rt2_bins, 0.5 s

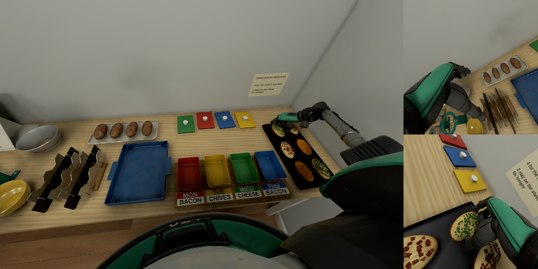R 486 -546 36, 0 -1 -100, 86 51 -1, 49, tips 15 2 125, 15 88 125, 6 45 63, -10 43 56, -22 42 51. L 445 400 484, -1 0 -100, -100 0 1, 96, tips 15 12 123, 21 -106 124, 4 -106 125, -13 -107 122, -28 -104 102. Base. Head -12 50. Camera 80 -16 610, 62 -13 -77, -21 -98 0

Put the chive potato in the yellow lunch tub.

0 111 170 175 128 129 128 165 128 128 128 128 128 128 128 128 128 128 128 128 128 128 128 128 128 128 128 128 128 0 128 128 128 128 128 128 128 128 128 128 128 128 128 128 128 128 128 128 128 128
